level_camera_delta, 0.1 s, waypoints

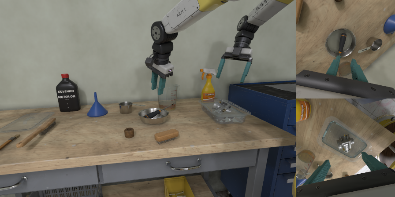R 393 121 791, -34 92 -19, 74 14 -66, 100. L 37 154 734, -9 89 44, -62 -40 68, 34. Camera 1196, -1 26 97, 100 3 0

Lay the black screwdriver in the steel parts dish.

done
